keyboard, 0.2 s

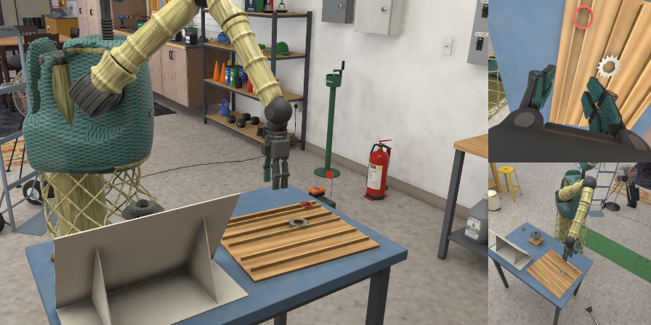R 106 583 1413, -1 100 0, 36 0 -93, 58. Base. Camera 716, 0 35 94, 100 -1 0

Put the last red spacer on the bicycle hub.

> d47 f23 w22 q3
